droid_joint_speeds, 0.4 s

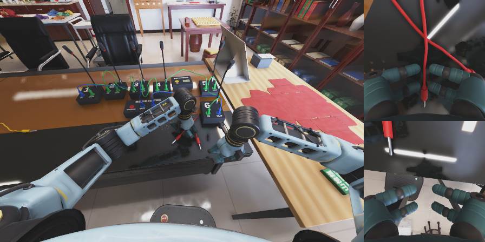R joints 62 52 -71 132 75 -99 146, 345 -148 40, 0 0 -100, 34 -94 0, 24, tips 19 -20 109, 19 20 109, -19 20 109, -19 -20 109. L joints 53 10 -58 83 49 -106 112, 480 20 -5, 0 1 -100, -58 -82 -1, 13, tips 19 15 107, 19 -14 106, -19 -15 106, -19 14 106. Torso joints 575. Base. Head 4 50. Camera 130 5 510, 64 5 -77, 7 -100 0

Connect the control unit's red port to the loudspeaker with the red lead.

[0.00, 0.00, 0.00, 0.00, 0.00, 0.00, 0.00, 0.78, 0.000, 0.000, 0.000, 0.000, 0.000, 0.000, 0.000, 0.000, 0.000, 0.000, 0.000, 0.000, -0.01, 0.00, -0.01, -0.01, -0.01, 0.01, 0.00, 0.86, 0.000, -0.001, 0.002, 0.000, -0.002, 0.004, 0.000, -0.002, 0.004, 0.000, 0.002, 0.004, 0.000, 0.000, 0.000, 0.000, 0.00, 0.00]
